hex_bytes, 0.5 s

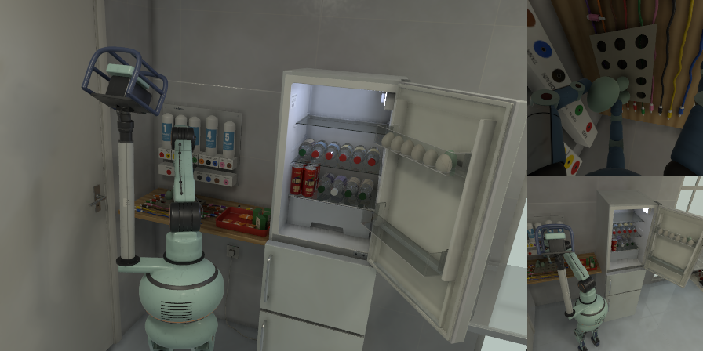R -405 729 2109, 4 93 36, -84 23 -49, 96, tips 0 -46 147, 97 56 127, -7 7 147. Base. Camera 925, 2 31 95, 100 -7 0

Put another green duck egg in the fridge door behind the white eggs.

9E674C27C87475C8176D1800800800800800800800800800800800800
